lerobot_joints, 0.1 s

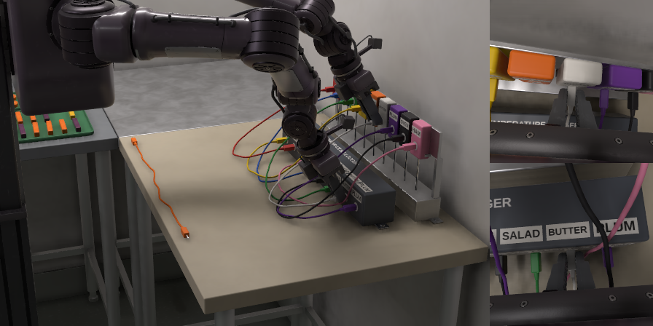R joints 92 28 -124 89 -43 -22 -31, 593 -147 43, 46 -1 -89, -1 -100 0, 11. L joints 96 -7 -122 42 -46 10 -28, 724 -47 166, 46 -17 -87, -1 -98 18, 11. Torso joints 802. Base. Camera -132 -1575 812, 31 86 -40, 94 -34 0
{"right_j1.pos": 91.8, "right_j2.pos": 28.2, "right_j3.pos": -124.5, "right_j4.pos": 88.9, "right_j5.pos": -42.6, "right_j6.pos": -22.3, "right_j7.pos": -31.0, "right_grip.pos": 10, "left_j1.pos": 95.7, "left_j2.pos": -7.1, "left_j3.pos": -121.5, "left_j4.pos": 41.9, "left_j5.pos": -46.4, "left_j6.pos": 9.7, "left_j7.pos": -27.9, "left_grip.pos": 10, "t1.pos": 802.4, "forward.pos": 0.0, "left.pos": 0.0, "turn_left.pos": 0.0}

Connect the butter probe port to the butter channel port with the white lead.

{"right_j1.pos": 91.7, "right_j2.pos": 28.3, "right_j3.pos": -124.5, "right_j4.pos": 88.9, "right_j5.pos": -42.3, "right_j6.pos": -22.7, "right_j7.pos": -31.0, "right_grip.pos": 21, "left_j1.pos": 95.6, "left_j2.pos": -7.1, "left_j3.pos": -121.6, "left_j4.pos": 41.8, "left_j5.pos": -46.3, "left_j6.pos": 9.7, "left_j7.pos": -28.0, "left_grip.pos": 21, "t1.pos": 802.4, "forward.pos": 0.2, "left.pos": 0.0, "turn_left.pos": 0.0}
